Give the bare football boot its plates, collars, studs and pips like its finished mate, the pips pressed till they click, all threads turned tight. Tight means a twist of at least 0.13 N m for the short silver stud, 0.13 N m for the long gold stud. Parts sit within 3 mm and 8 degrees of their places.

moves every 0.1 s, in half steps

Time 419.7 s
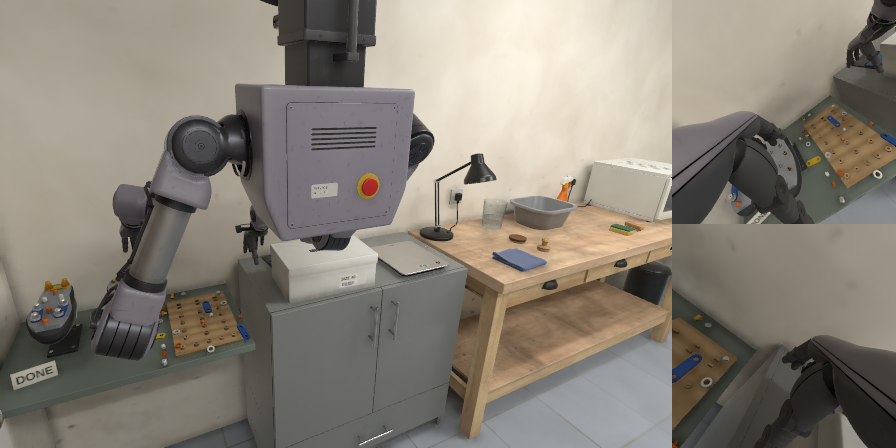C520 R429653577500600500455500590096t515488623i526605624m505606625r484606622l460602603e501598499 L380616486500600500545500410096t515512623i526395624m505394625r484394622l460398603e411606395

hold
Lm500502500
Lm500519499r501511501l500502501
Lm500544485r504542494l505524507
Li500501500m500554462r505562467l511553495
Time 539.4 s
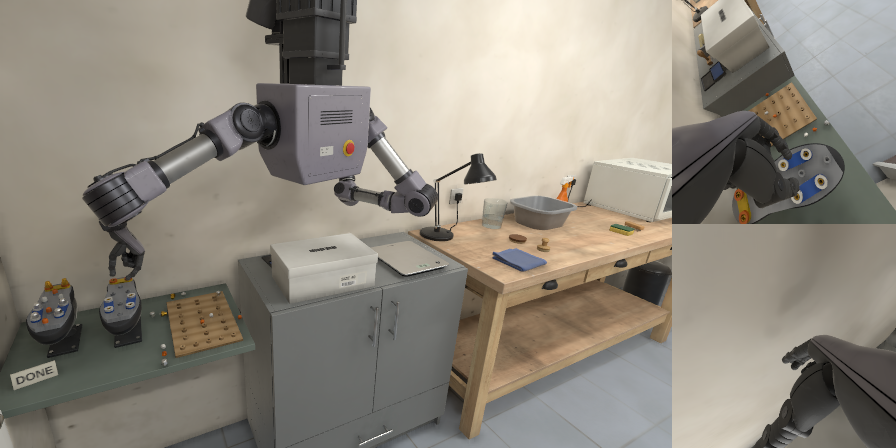C520 R521562653550432553414459529096t515488623i526605624m505606625r484606622l460602603e577590563 L349636505466590474424457451014t515474624i522434625m505456574r489460566l473463560e389563444

L498518570509446482500
L500528587511442481500
L499534591509440482500
L499540591508442480500
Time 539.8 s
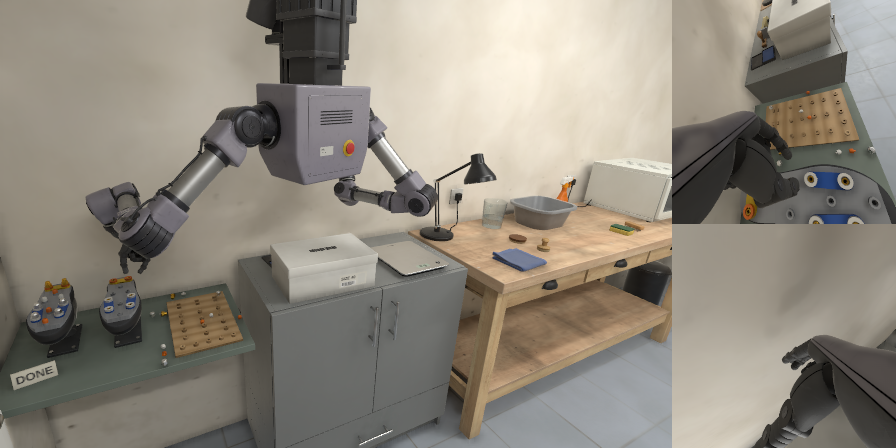C520 R521562653550432553414459529096t515488623i526605624m505606625r484606622l460602603e577590563 L350641522490595472446471421014t515474624i522434625m505456574r489460566l473463560e395588461

L499546591510442480500
L498548592509442482500
L498552592510440484500
L499556591510440484500
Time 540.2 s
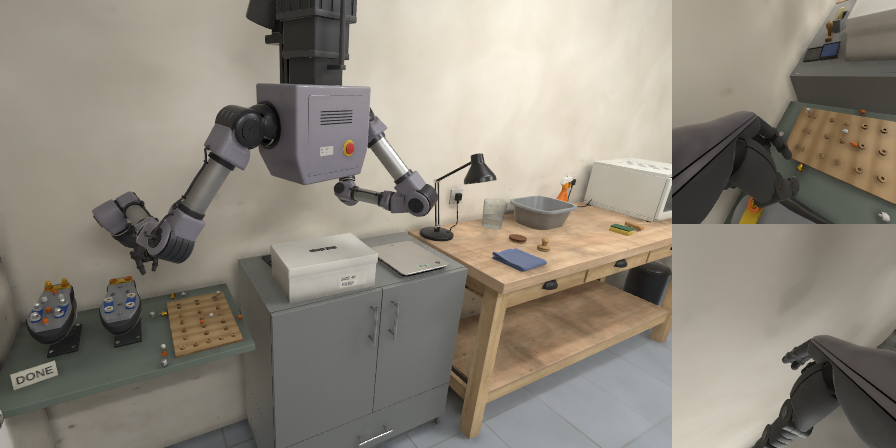C520 R521562653550432553414459529096t515488623i526605624m505606625r484606622l460602603e577590563 L350650539513597478476481405014t515474624i522434625m505456574r489460566l473463560e400600481

L500560589509442482500
L500564587510442484500
L500570587512440483500
L502574579510442484500
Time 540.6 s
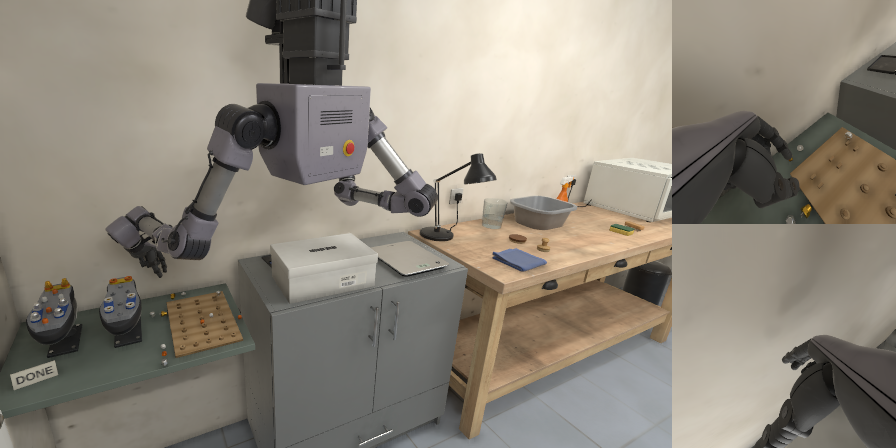C520 R521562653550432553414459529096t515488623i526605624m505606625r484606622l460602603e577590563 L351665562535594498522489403014t515474624i522434625m505456574r489460566l473463560e405606497

L502576572508444485500
L502584568509446487500
L502590559509450487500
L501578539506462490500
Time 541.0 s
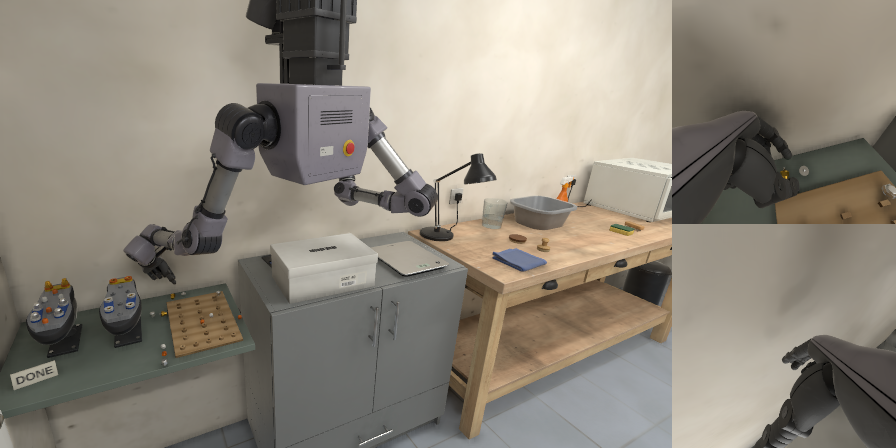C520 R521562653550432553414459529096t515488623i526605624m505606625r484606622l460602603e577590563 L353682579544588519556489418014t515474624i522434625m505456574r489460566l473463560e408608510

L501560520503474496500
L498544505500484500500
L500530500
L499514498501498502500
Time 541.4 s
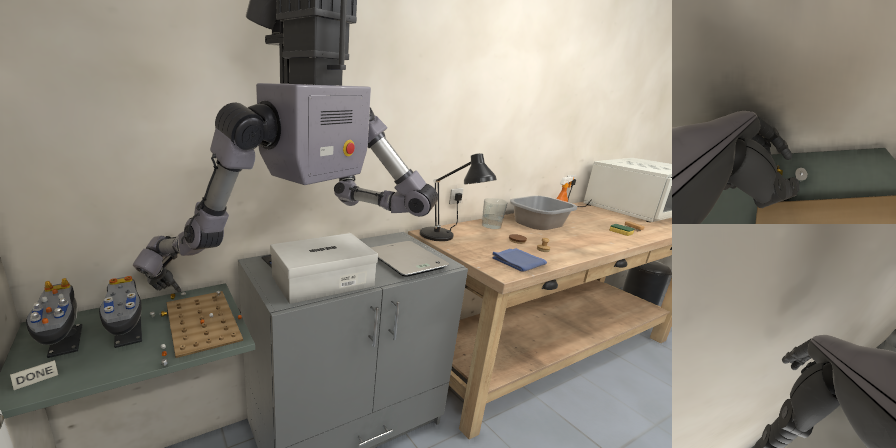C520 R521562653550432553414459529096t515488623i526605624m505606625r484606622l460602603e577590563 L353691582544586525566489426014t515474624i522434625m505456574r489460566l473463560e407607516

hold
hold
hold
hold
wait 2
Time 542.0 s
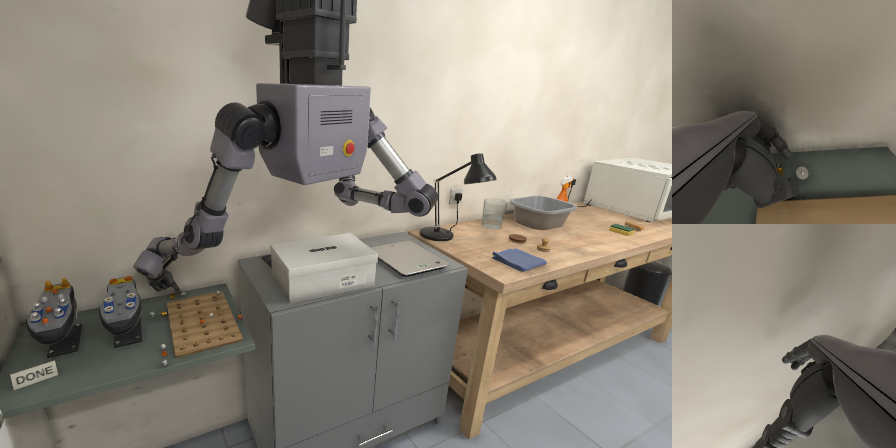C520 R521562653550432553414459529096t515488623i526605624m505606625r484606622l460602603e577590563 L353693582543586526566489426014t515474624i522434625m505456574r489460566l473463560e408607516

L505510506500502500500
L513522514
L516528519
L516528515499502503500
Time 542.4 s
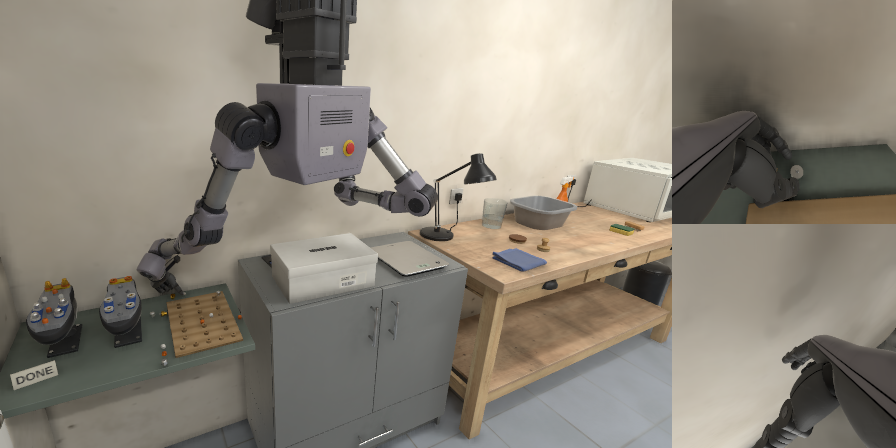C520 R521562653550432553414459529096t515488623i526605624m505606625r484606622l460602603e577590563 L355696584543586526565489425014t515474624i522434625m505456574r489460566l473463560e406605520

L509520509
L504514503
L502512499
L502508499
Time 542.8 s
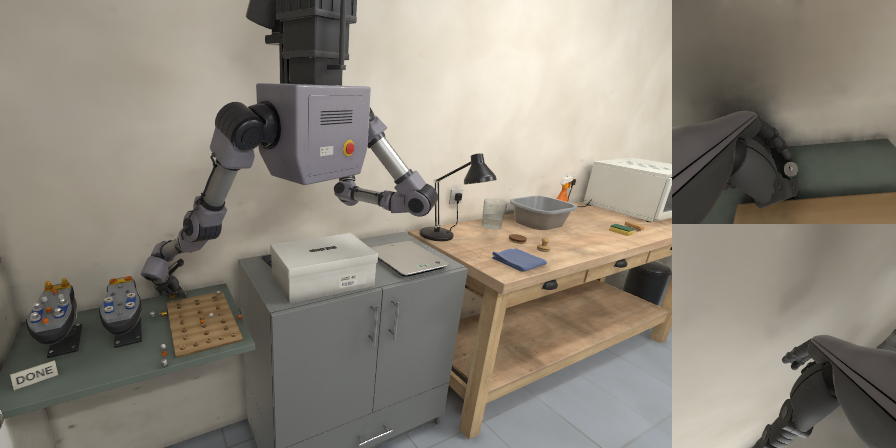C520 R521562653550432553414459529096t515488623i526605624m505606625r484606622l460602603e577590563 L357700585543587525565490425014t515474624i522434625m505456574r489460566l473463560e404604524

L501504502
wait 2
Li500499501
Lt500498500
Lt500495500i500503500
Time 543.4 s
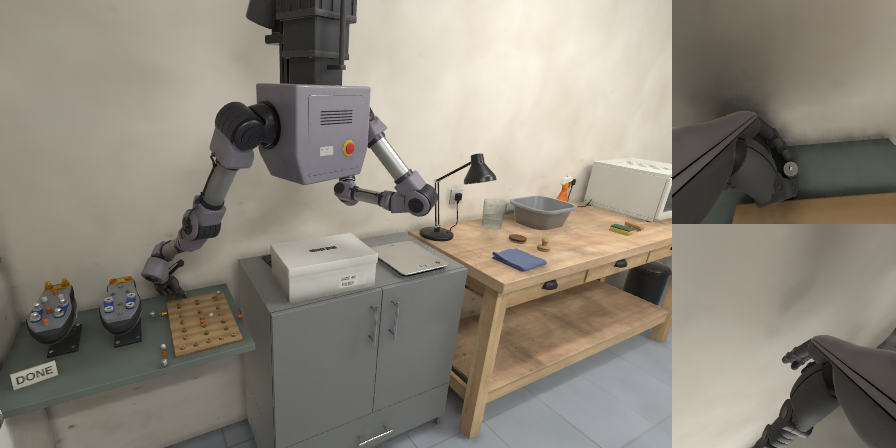C520 R521562653550432553414459529096t515488623i526605624m505606625r484606622l460602603e577590563 L356700585542587525565490425013t515473624i522435625m505456574r489460566l473463560e404603525

L502502499i500504500
Lt500496500i500505500
Lt500496500i500505500
Lt500496500i500505500
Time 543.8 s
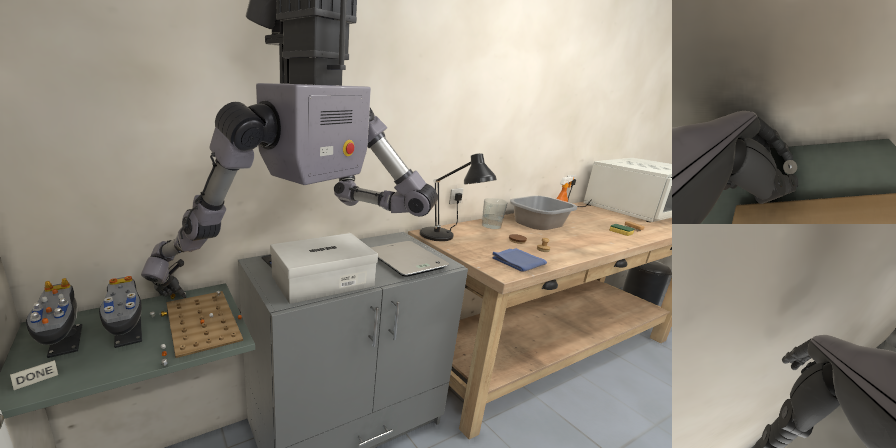C520 R521562653550432553414459529096t515488623i526605624m505606625r484606622l460602603e577590563 L356700585542587525565490425007t515469625i522438626m505456574r489460566l473463560e404603525

Lt500497499i500504499r500500499
Lt500493498i499508497m500500497r500500497l500499498
Lt501489496i499511495l500500497
Lm500500497r500500497
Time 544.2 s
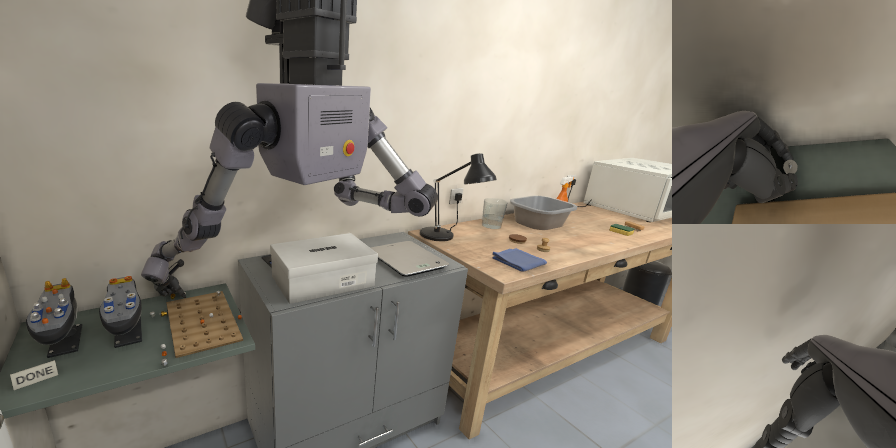C520 R521562653550432553414459529096t515488623i526605624m505606625r484606622l460602603e577590563 L357700585542587525565490425004t515468624i522441625m505456572r489460564l473462558e404603525

Lt501488497i499511497m500500497r500500497l500500498
Lt501489497m500500497r500500497l500500498
Lm500500497r500500497l500500498
hold
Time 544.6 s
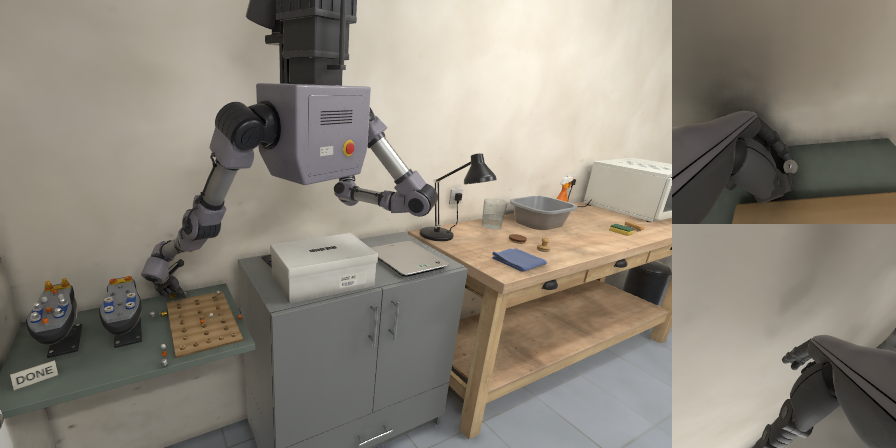C520 R521562653550432553414459529096t515488623i526605624m505606625r484606622l460602603e577590563 L357700585543587525565490425004t515467624i521441626m505456568r489460560l473463555e404603525

L499500498i499510496m500500497r500499497l500499498
L499496498
L499490498m500500497r500499498l500499498
L498484496t502492498i499507497m500499497r500499499l500499498
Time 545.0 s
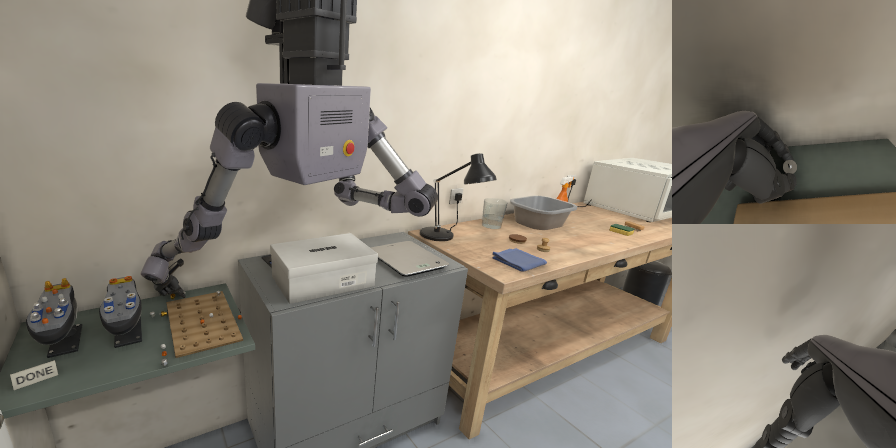C520 R521562653550432553414459529096t515488623i526605624m505606625r484606622l460602603e577590563 L356699585542587525565490425004t514467624i521441625m505456565r488459557l473462553e405604523

L500482496496496500500t502495499i500504499m500499499r500498499
L504482489491490500500m500500501r500499501l500499500
L512480479483480502500m500500502r500500502l500500501
L521480465472472502500t502496499m500500502l500500502
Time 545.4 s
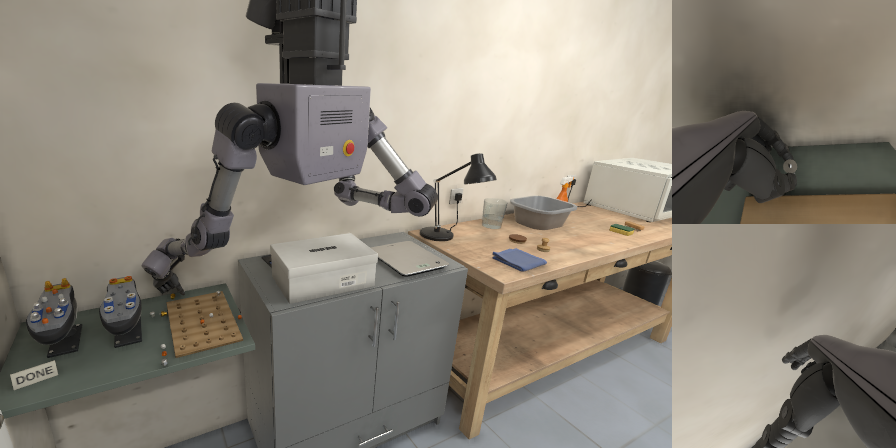C520 R521562653550432553414459529096t515488623i526605624m505606625r484606622l460602603e577590563 L357695582540589522571485431005t515467624i522440626m505456565r488458558l472461552e414609517

L528482453466466503500t502495499i500507498
L533484444462462505500t502493498i500508497
L535486434459458507500t501492498i499509497m500500499r500500499l500500499
L538488431456456506500t501490497i499510496m500500498r500499498l500499498
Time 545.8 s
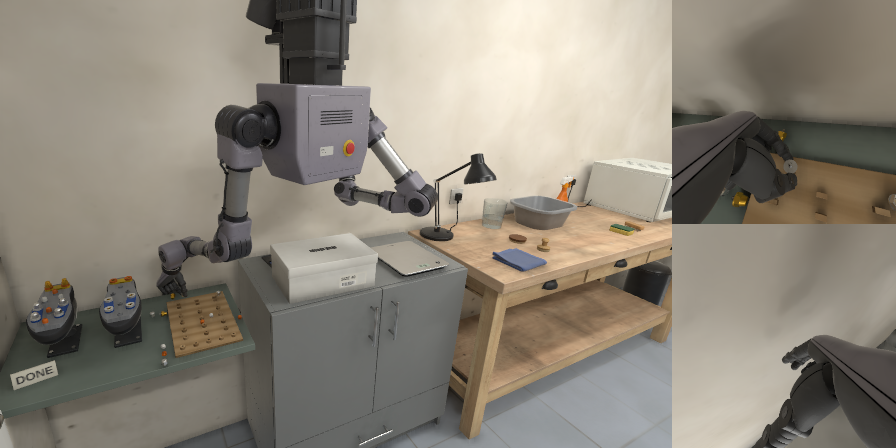C520 R521562653550432553414459529096t515488623i526605624m505606625r484606622l460602603e577590563 L363692570533594507587472458004t515467624i522441626m505456566r488458558l473461553e431614512

L542490426453454505500t502489497i499510496
L544494426453454505500i499511496m500500498
L544498426453454505500t503489497r500500499l500500499
L544500426453454505500
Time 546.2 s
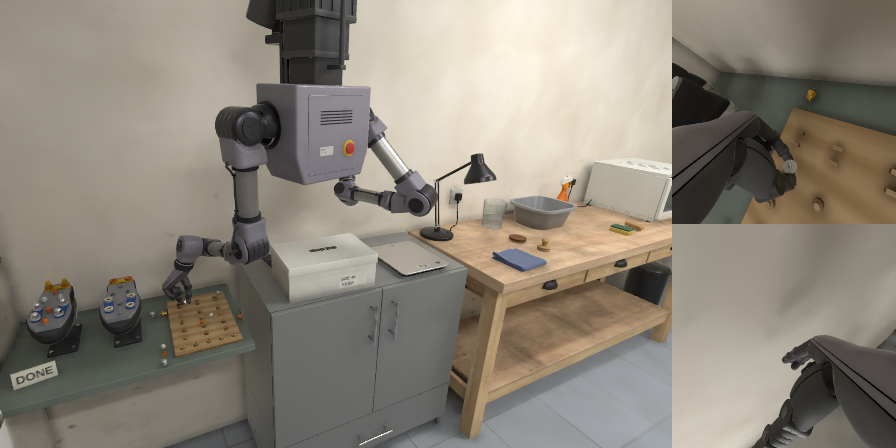C520 R521562653550432553414459529096t515488623i526605624m505606625r484606622l460602603e577590563 L371690555531595490595469495004t514467624i521441625m505456563r488457557l472460552e443614512

L543502424453456505500
L542502426455456504500
L541504425453456505500
L540508427453456503500
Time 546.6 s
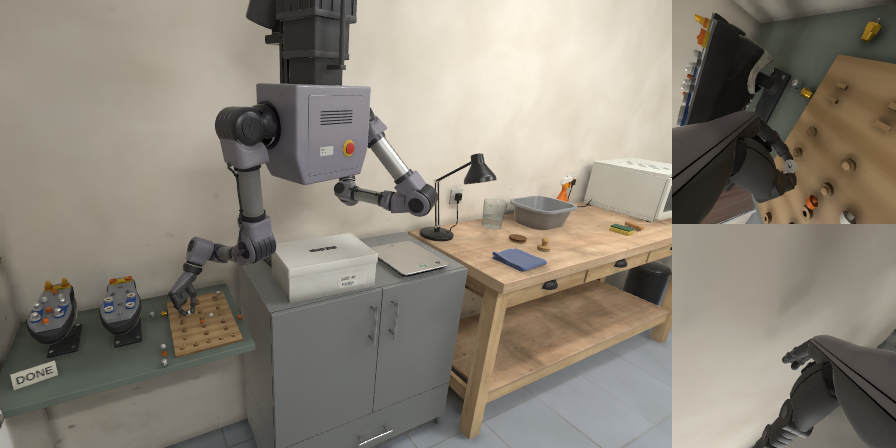C520 R521562653550432553414459529096t515488623i526605624m505606625r484606622l460602603e577590563 L381690536534588468589480540004t514467624i522441625m505456563r488457556l472460551e447614514

L540510427453454503500
L537510429455454504500
L538516431454454502500
L534520437454456502500
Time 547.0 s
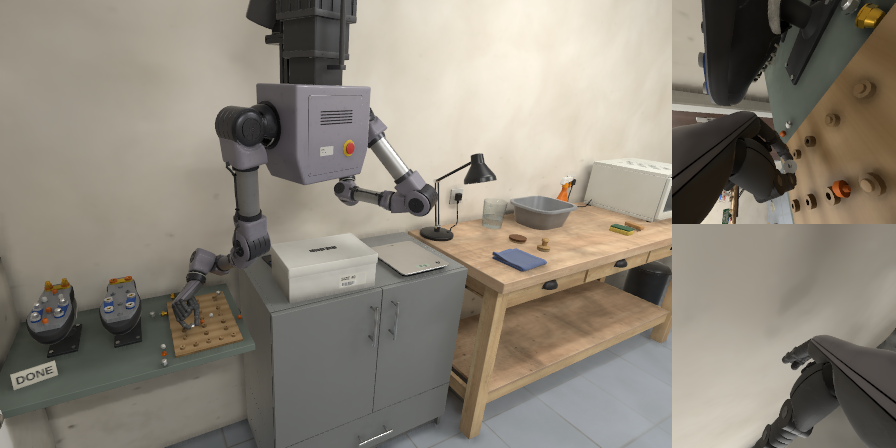C520 R521562653550432553414459529096t515488623i526605624m505606625r484606622l460602603e577590563 L390692521545577454570501571004t514467624i522441625m505456563r488457556l472460551e441614517

L521520456465466501500
L513518472476476501500
L506516488488488499500
L503514496
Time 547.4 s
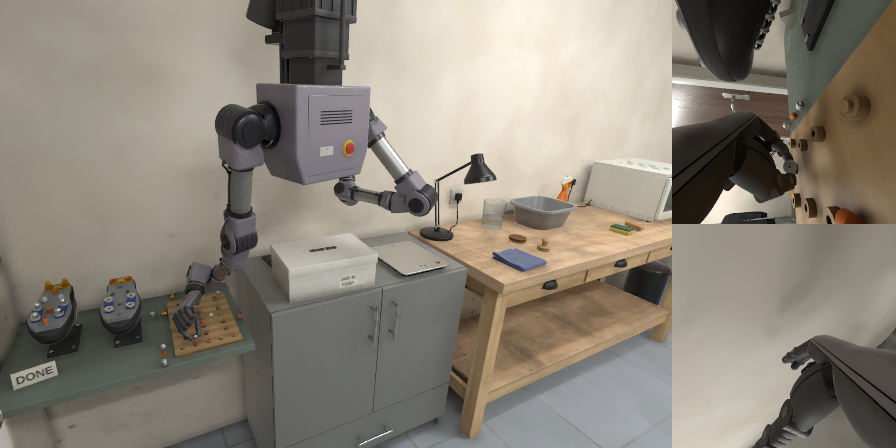C520 R521562653550432553414459529096t515488623i526605624m505606625r484606622l460602603e577590563 L393695514553568450556516581004t514467624i522441625m505456563r488457556l472460551e431612523

L500512500500500500500t503493498i499507497
L500508500t503496499i499504499m500500501r500500501l500500501
Lm500500502r500501502
L500504500m500500503l500501502
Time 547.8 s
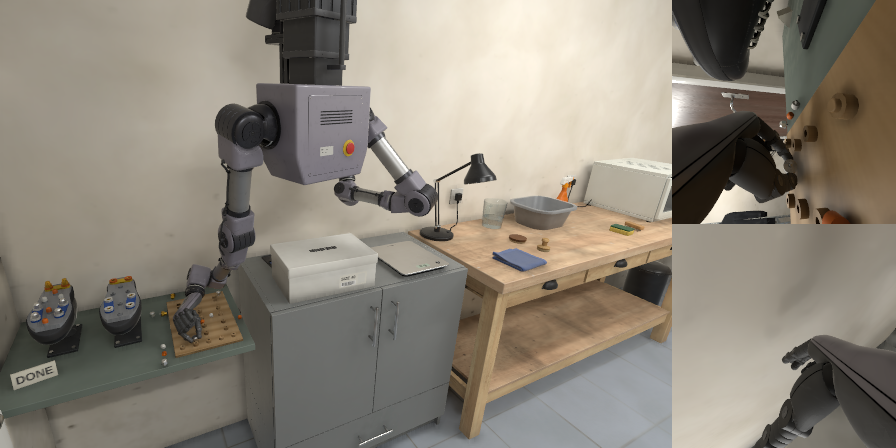C520 R521562653550432553414459529096t515488623i526605624m505606625r484606622l460602603e577590563 L393697514553568450556517581005t516467624i522440626m505456564r488458557l472460552e430611524

Lr500501502
Lt502495499i499506498
Lt502494499i499507498
Lt502492498i499509497m500500499r500499499
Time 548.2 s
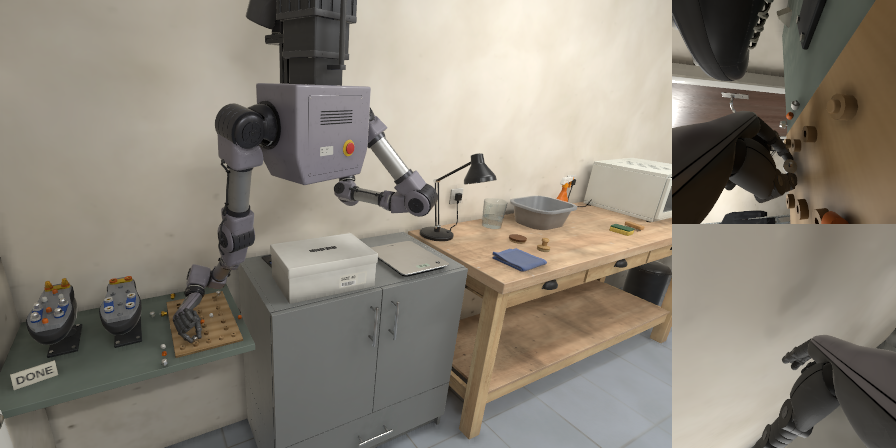C520 R521562653550432553414459529096t515488623i526605624m505606625r484606622l460602603e577590563 L393697514553568450556517581004t515467624i522440626m505456566r488459559l473461553e429611525

Lt502494499i499507498l500500499
Lt501498499i500502499r500500499l500500499
Lt500501500i500499500m500500501r500501501l500500501
Ll500500501
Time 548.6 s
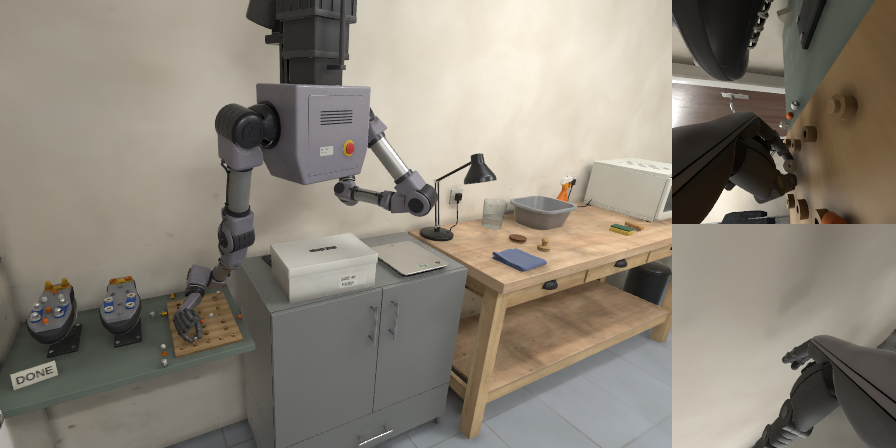C520 R521562653550432553414459529096t515488623i526605624m505606625r484606622l460602603e577590563 L393697514553568450556517581005t515468624i522440625m505456566r488459558l473461553e429611525

Lt500501500i500498500
Lt500502500
Lt501504500i501495500
Lt501506500i501493501
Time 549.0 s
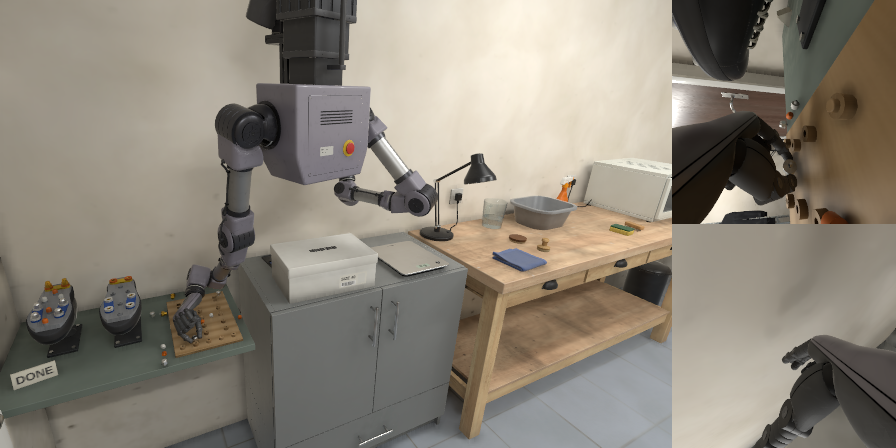C520 R521562653550432553414459529096t515488623i526605624m505606625r484606622l460602603e577590563 L393697514553568450556517581007t514469624i522438625m505456566r488459559l473461553e429611525

Lt501506500
Lt501506501i500495501
Lt502506501
Li500497500
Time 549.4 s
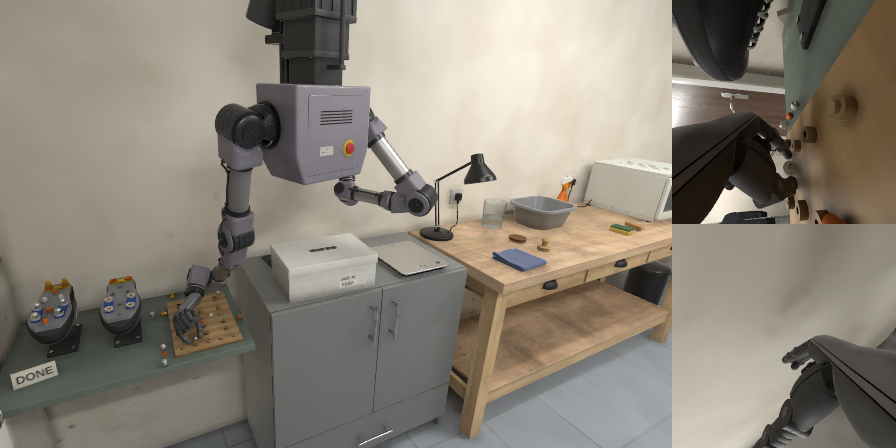C520 R521562653550432553414459529096t515488623i526605624m505606625r484606622l460602603e577590563 L393697514553568450556517581013t514472623i522432626m505456566r488459559l473461553e429611525

L501498502i500499500
L502494504t503505501i500502500
L500488504502500499500t502505501
L497488504510498502500t500501501
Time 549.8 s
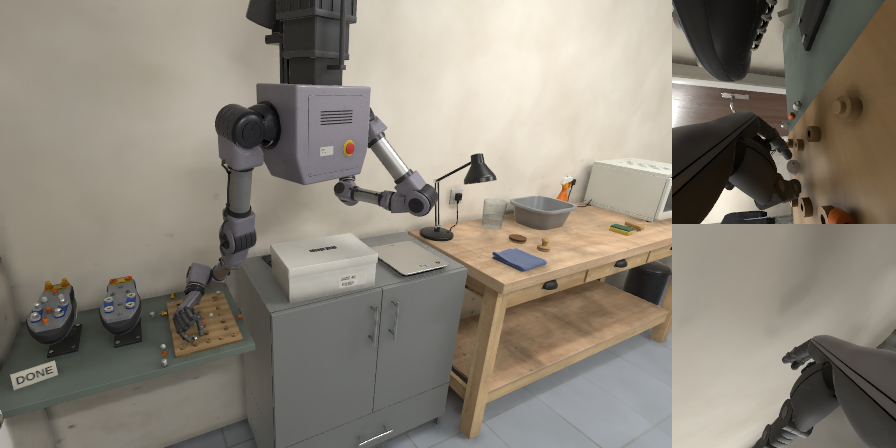C520 R521562653550432553414459529096t515488623i526605624m505606625r484606622l460602603e577590563 L393696515553569451556515581017t517477624i522434626m505456566r488459559l473461553e431612524

L496490502522498505500t499497500m500501504r500501503l500501503
L497488493537496507500m500501505r500501505l500501504
L498482487549494510500t499497500m500500506r500501505l500501504
L498476483556494511500m500500504r500500504l500501503
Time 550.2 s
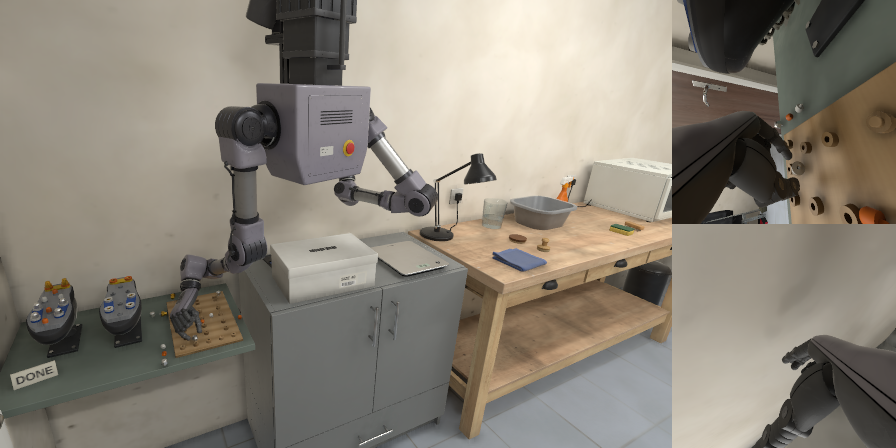C520 R521562653550432553414459529096t515488623i526605624m505606625r484606622l460602603e577590563 L393694514551581471553498585014t516474624i522434626m505456571r489460563l473462557e441615509

L500472482565494511500
L506470490570494506500m500500501
L512468501570492502500m500500501l500500501
L522464518569490496500
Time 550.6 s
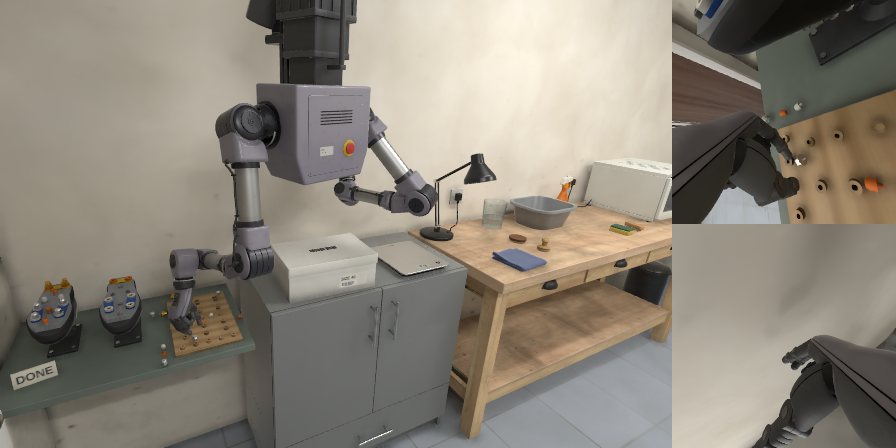C520 R521562653550432553413459529096t515488623i526605624m505606625r484606622l460602603e577590563 L394687514547586520549456575013t515473625i522434626m505456574r489460566l473463559e450612482

L534462530568486489500
L549460537566480480500
L556460538559474471500
L559456536551468462500
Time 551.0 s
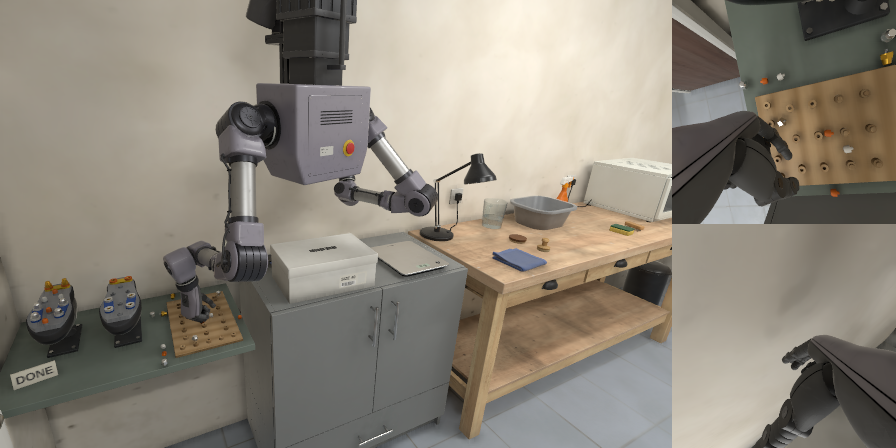C520 R521562653550432553414459529096t515488623i526605624m505606625r484606622l460602603e577590563 L406677524551559562529420552013t515473625i522434626m505457574r489460566l473463559e450602459

L559456530543466455500
L552458524535462452500
L544458519529458449500
L534462510521456446500
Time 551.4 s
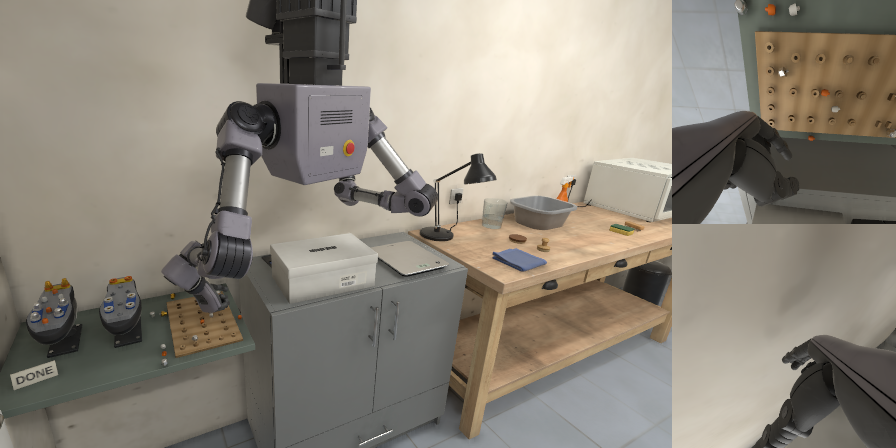C520 R521562653550432553414459529096t515488623i526605624m505606625r484606622l460602603e577590563 L417666529544524586486407533013t515473625i522434626m505457574r489460566l473463559e444592445

L524468504514454447500
L513474500507454446500
L505480497503454447500
L495484494499454447500
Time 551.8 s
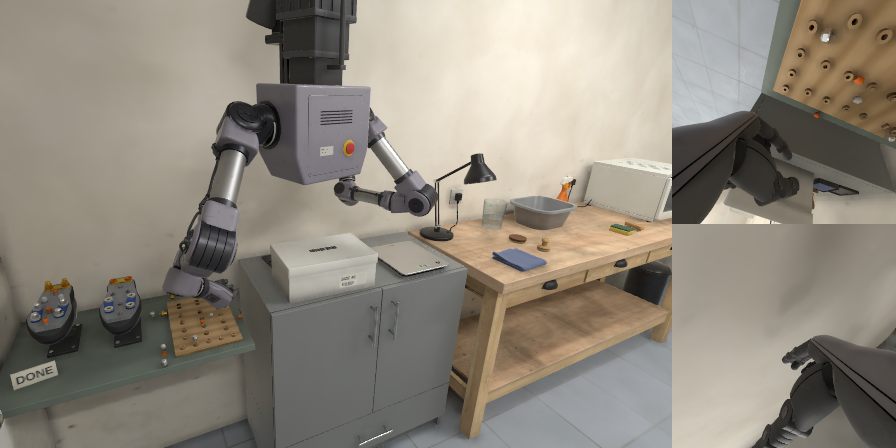C520 R521562653550432553414459529096t515488623i526605624m505606625r484606622l460602603e577590563 L419660530518507598442420516013t515473625i522434626m505457574r489460566l473463559e438584438

L489490490497454448500
L482496486495452449500
L477500484493452448500
L473506482491452449500
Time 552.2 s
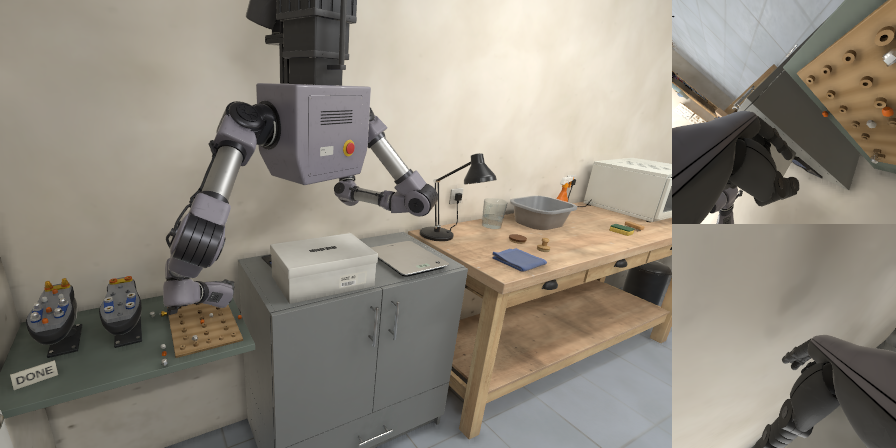C520 R521562653550432553414459529096t515488623i526605624m505606625r484606622l460602603e577590563 L413659527486511598415448493013t515473625i522434626m505457574r489460566l473463559e433579434

L468510480492454451500
L466516476492452451500
L465520473493452452500
L463526469492450451500
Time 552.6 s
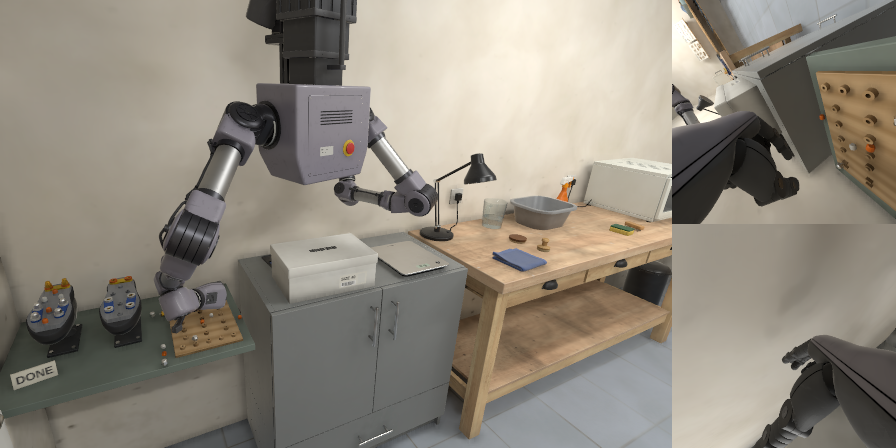C520 R521562653550432553414459529096t515488623i526605624m505606625r484606622l460602603e577590563 L405664521459528587409480463013t515473625i522434626m505457574r489460566l473463559e430577433

L465528468493450452500
L467532469496450455500
L471538467498450454500
L480536472501456462500
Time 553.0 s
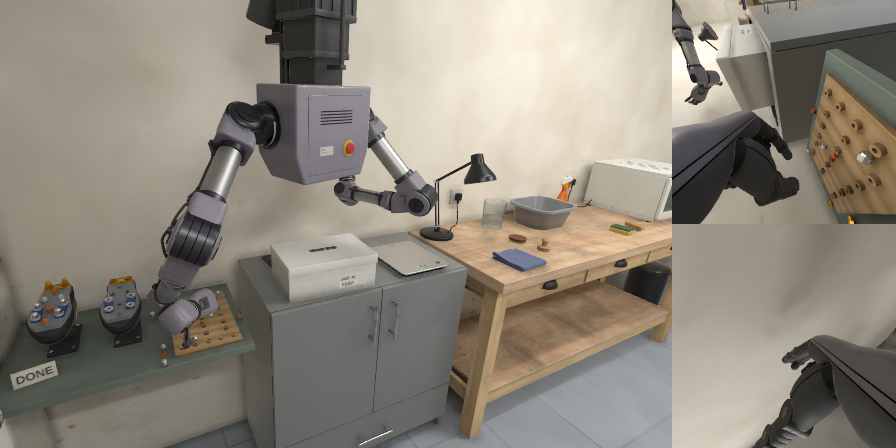C520 R521562653550432553414459529096t515488623i526605624m505606625r484606622l460602603e577590563 L397672514443547567427507433013t515473625i522434626m505457574r489460566l473463559e431578434

L490530480502466472500
L498522487502478481500
L499516494503486488500
L498508496
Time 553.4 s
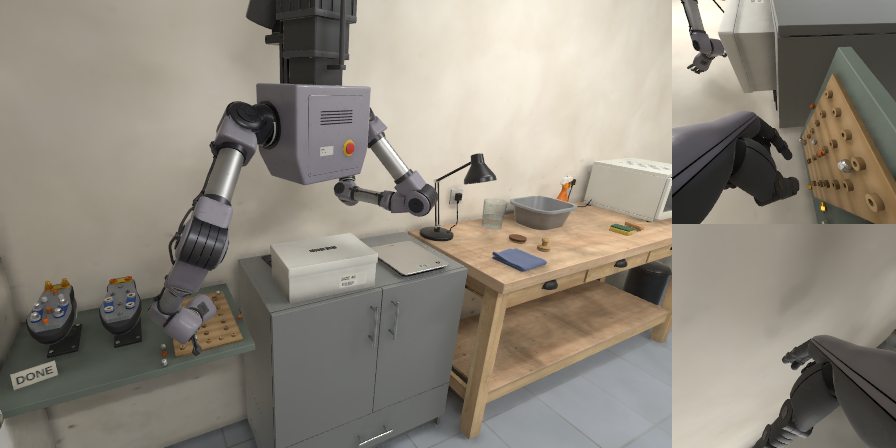C520 R521562653550432553414459529096t515488623i526605624m505606625r484606622l460602603e577590563 L397676511440554559439518422013t515473625i522434626m505457574r489460566l473463559e434581436

L499502498501498497500
hold
hold
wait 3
L499526503501498502500
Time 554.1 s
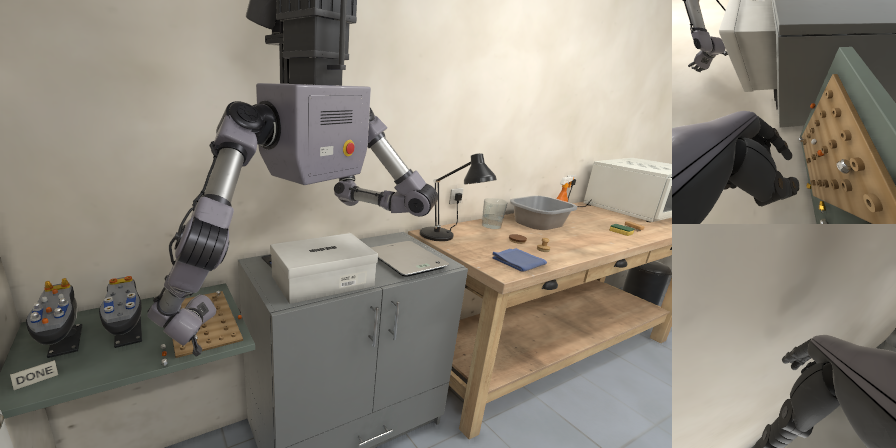C520 R521562653550432553414459529096t515488623i526605624m505606625r484606622l460602603e577590563 L397676511440554559440518422013t515473625i522434626m505457574r489460566l473463559e434581436

L498550505501496502500
L499560507501496502500
L495558504501496502500
L492558506501496502500
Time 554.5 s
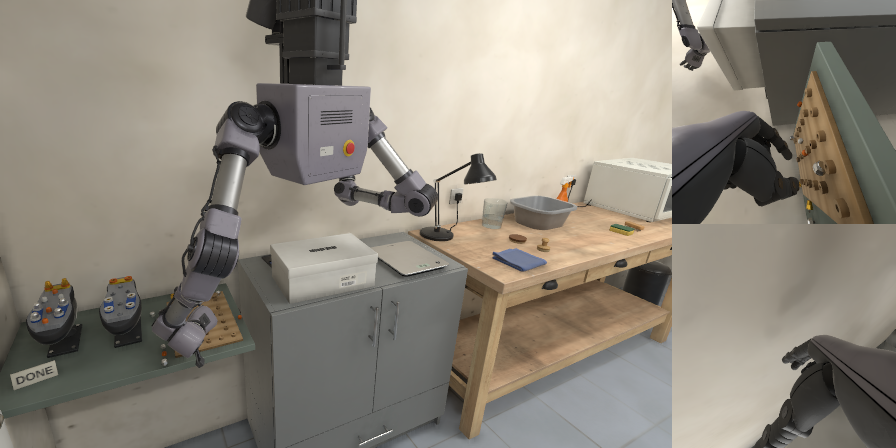C520 R521562653550432553414459529096t515488623i526605624m505606625r484606622l460602603e577590563 L396688512438552558442518421013t515473625i522434626m505457574r489460566l473463559e437592445

L491556509
L493538508500498500500
L495520504
L498512501
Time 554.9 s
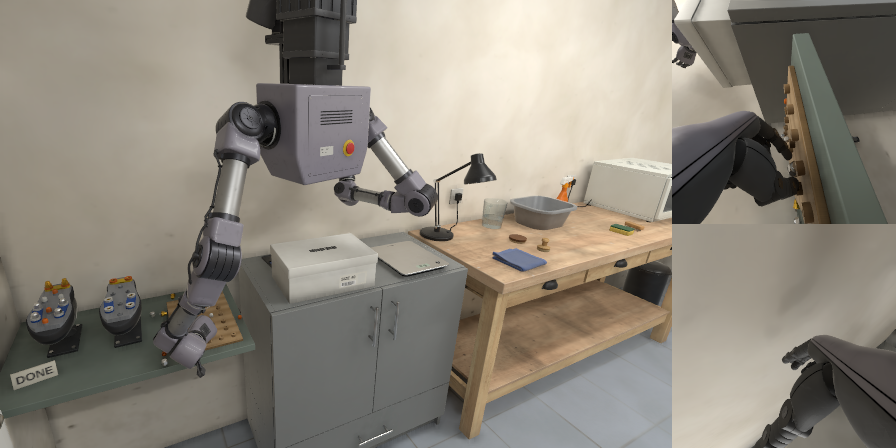C520 R521562653550432553414459529096t515488623i526605624m505606625r484606622l460602603e577590563 L394696513437552558443519420013t515473625i522434626m505457574r489460566l473463559e436599454

L499508503
hold
L500502500
hold
hold
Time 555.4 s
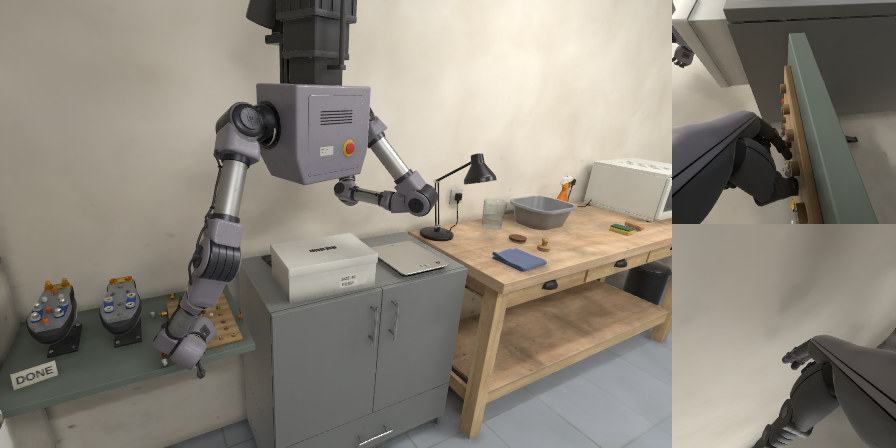C520 R521562653550432553414459529096t515488623i526605624m505606625r484606622l460602603e577590563 L394697514437552557443519420013t514473625i522434626m505457574r489460566l473463559e435599455

Lt501497500i500503500
Lt501494500i500506500
Li500506500
Lt500494500i499506500
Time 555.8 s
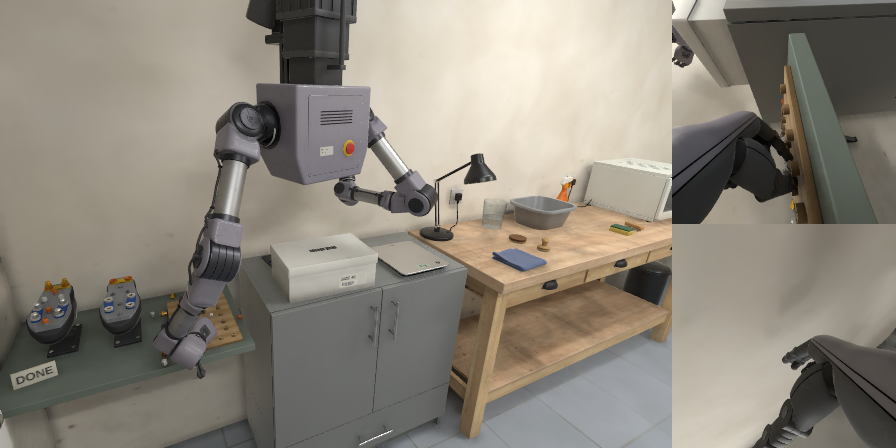C520 R521562653550432553414459529096t515488623i526605624m505606625r484606622l460602603e577590563 L394697514437552557443518420007t515469625i522438626m505457574r489460566l473463559e435599455

Lt501497499i500504499
Lt501493498i500507497m500500498r500500498l500499498
Lm500500497r500500497l500500497
Li500506498m500500497r500500497
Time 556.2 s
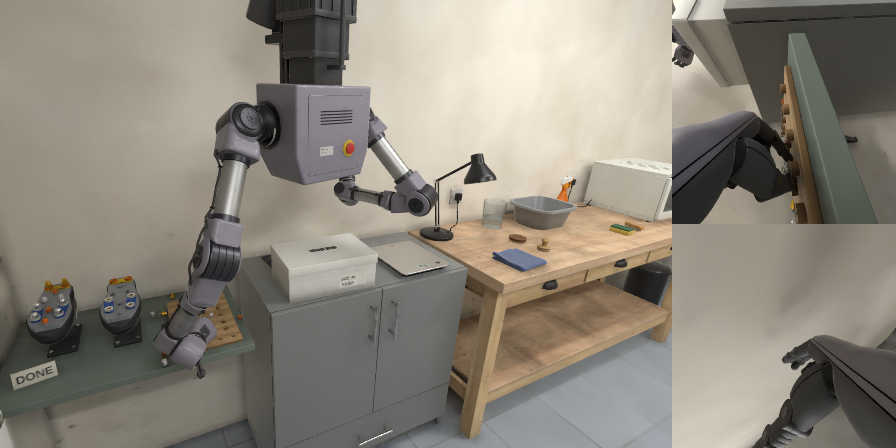C520 R521562653550432553414459529096t515488623i526605624m505606625r484606622l460602603e577590563 L394697514437552557443519420005t514468625i522440625m505456572r489460563l473462557e435599455

Lm500500497r500500497l500500498
Lm500500497r500499498
Ll500499499
hold
L500496500
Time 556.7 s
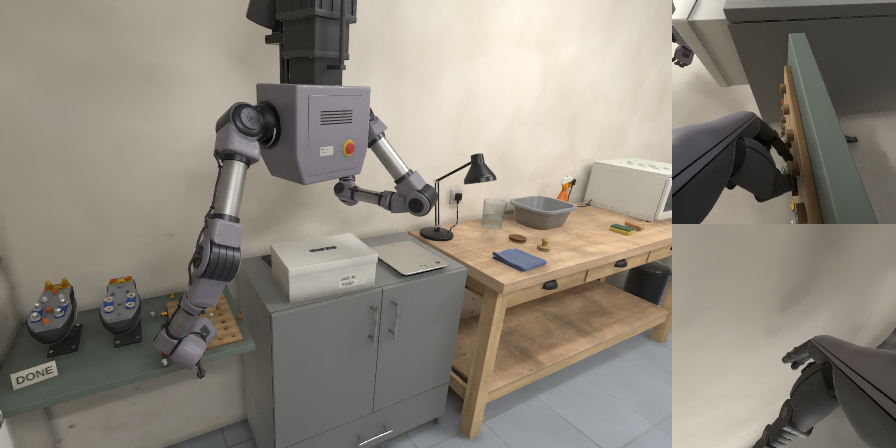C520 R521562653550432553414459529096t515488623i526605624m505606625r484606622l460602603e577590563 L394697514437552557443519420005t514468625i522439626m505456569r488459561l473462555e435599455

L501494497
L503490496
L504482498498502501500
L497464508497508508500
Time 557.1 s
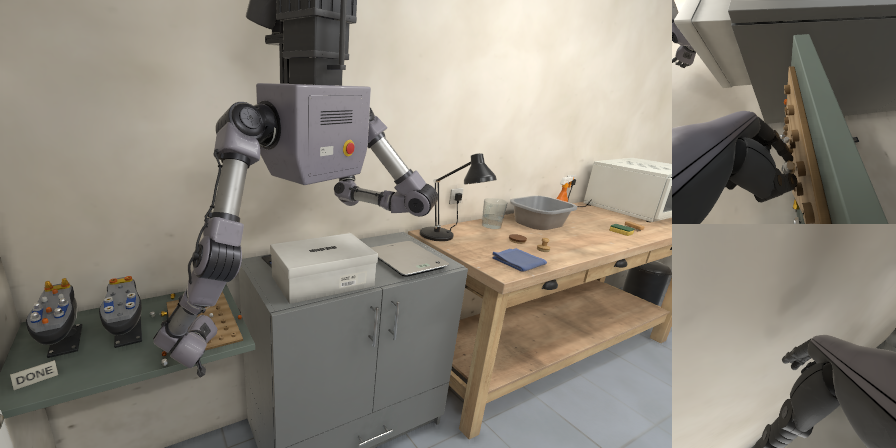C520 R521562653550432553414459529096t515488623i526605624m505606625r484606622l460602603e577590563 L395695513437552557442518420005t514468625i522439626m505456569r488459561l473462555e436598452

L491446518496518515500
L496424538498530523500
L509410551499540529500
L525406561499546534500
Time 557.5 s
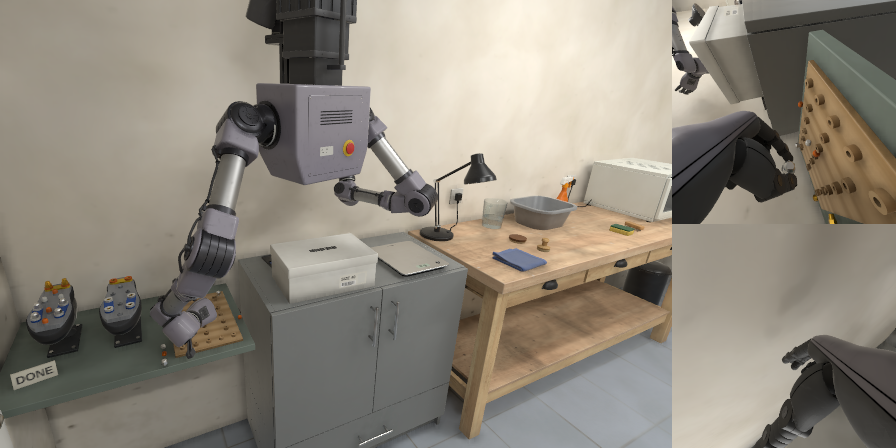C520 R521562653550432553414459529096t515488623i526605624m505606625r484606622l460602603e577590563 L395680521442544569425506434005t514468625i522439626m505456569r488459561l473462555e435589443

L535410563501548539500
L540416561506550544500
L541426553506548546500
L535440545505546547500t501493498i499507498m500500499r500500499l500500499
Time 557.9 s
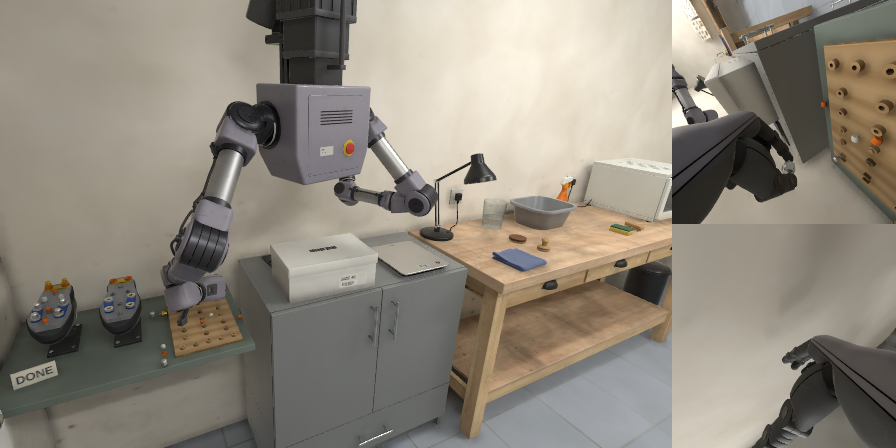C520 R521562653550432553414459529096t515488623i526605624m505606625r484606622l460602603e577590563 L403661534459527587409480463005t514468625i522439626m505456569r488459561l473462555e434583437

L529448542502546550500i499508498
L518460533501544553500t502493498m500500498r500500499
L510468526500542555500r500500499l500499499
L498480519497538555500
